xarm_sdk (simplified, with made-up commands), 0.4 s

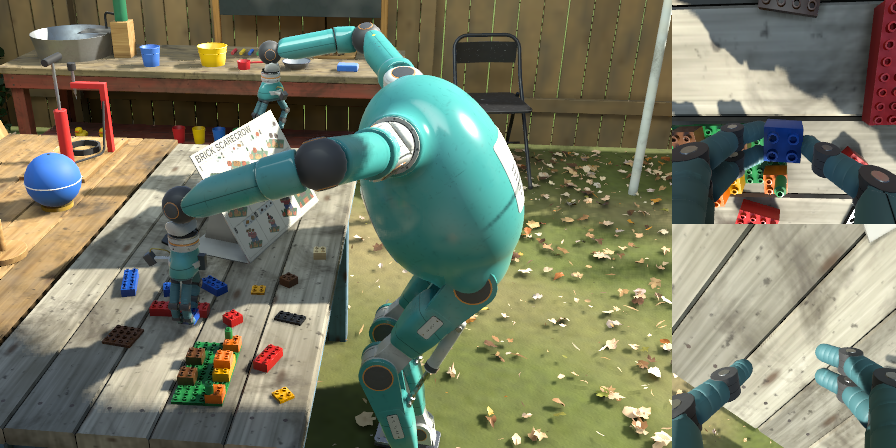R 525 -457 150, 1 0 -100, 61 79 1, 54, tips 0 -36 146, 12 35 147, -12 35 146. L 417 534 78, 0 4 -100, 4 -100 -4, 25, tips 0 21 144, 12 -22 146, -12 -22 146. Base. Camera -127 1733 887, 18 -89 -43, -98 -20 0
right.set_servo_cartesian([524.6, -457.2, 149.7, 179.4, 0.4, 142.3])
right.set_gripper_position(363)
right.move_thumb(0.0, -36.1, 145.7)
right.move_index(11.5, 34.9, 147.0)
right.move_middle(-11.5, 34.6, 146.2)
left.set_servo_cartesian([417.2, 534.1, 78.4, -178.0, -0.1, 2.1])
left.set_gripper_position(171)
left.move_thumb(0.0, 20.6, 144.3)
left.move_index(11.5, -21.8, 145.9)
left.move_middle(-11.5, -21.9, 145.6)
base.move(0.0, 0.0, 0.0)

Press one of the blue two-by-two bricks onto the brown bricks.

right.set_servo_cartesian([524.7, -457.2, 149.6, 179.4, 0.4, 142.3])
right.set_gripper_position(361)
right.move_index(11.5, 34.8, 147.0)
right.move_middle(-11.5, 34.9, 146.2)
left.set_servo_cartesian([386.5, 590.8, 68.8, -177.7, -0.1, 7.0])
left.set_gripper_position(70)
left.move_thumb(0.0, -3.0, 133.4)
left.move_index(11.5, -1.9, 138.8)
left.move_middle(-11.5, -2.4, 138.8)
